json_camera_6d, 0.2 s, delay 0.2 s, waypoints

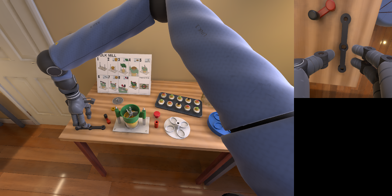R -337 125 676, 0 75 67, 2 67 -75, 34, tips 0 -29 177, 15 27 178, -15 28 178. Base. Camera 620, 0 -74 -67
{"arm": {"position": [-0.337, 0.125, 0.676], "rotation": [1.000, -0.018, 0.016, 0.024, 0.666, -0.745], "gripper": 0.034, "thumb": [0.000, -0.029, 0.177], "index": [0.015, 0.027, 0.178], "middle": [-0.015, 0.028, 0.178]}, "base": [0.000, 0.000, 0.000]}

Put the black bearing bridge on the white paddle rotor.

{"arm": {"position": [-0.337, 0.159, 0.707], "rotation": [1.000, -0.011, 0.011, 0.015, 0.668, -0.744], "gripper": 0.036, "thumb": [0.000, -0.030, 0.177], "index": [0.015, 0.028, 0.178], "middle": [-0.015, 0.029, 0.178]}, "base": [0.000, 0.000, 0.000]}
